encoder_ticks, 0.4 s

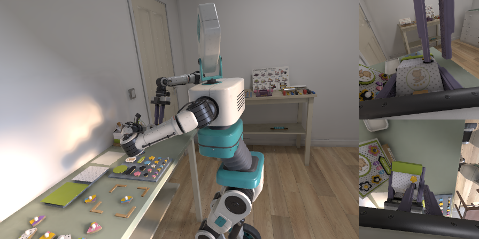R joints 105 36 -93 102 -72 74 -15, 461 -56 1003, 6 34 -94, -98 17 0, 26. L joints 68 25 -77 74 -43 55 -78, 496 -89 942, -16 -92 -35, -98 17 0, 81. Torso joints 330. Base. Camera -250 949 1377, 46 -84 -29, -89 -45 -12
3246,2459,991,3204,1230,2890,1878,26,2821,2334,1175,2888,1555,2673,1162,81,330,0,0,2048

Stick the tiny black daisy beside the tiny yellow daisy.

3303,2483,1033,3149,1293,3011,1799,22,2823,2334,1174,2889,1555,2672,1165,77,330,0,0,2048
